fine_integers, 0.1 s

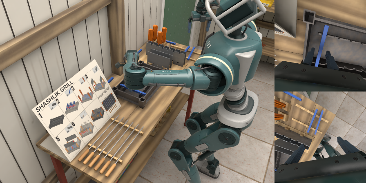R 309 -360 223, 0 0 -100, -76 -65 0, 110. L 465 171 69, 0 0 -100, 1 -100 0, 37. Base. Camera -136 1127 1041, 38 -64 -67, -86 -52 0
30898,-36013,22297,28498,-13219,7,11000,46540,17145,6870,-31413,-205,39,3745,0,0,0

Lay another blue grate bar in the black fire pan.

30876,-36020,22311,28501,-13220,13,11000,47615,17106,10170,-31468,-1166,-31,3745,-9,1,0
